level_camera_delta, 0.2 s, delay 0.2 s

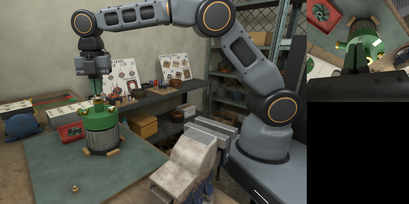R -181 146 527, 0 100 -1, 100 0 4, 2. Base. Camera 1259, -1 34 94, 100 2 0

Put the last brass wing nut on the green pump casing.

R502502499500500500501 B500500500
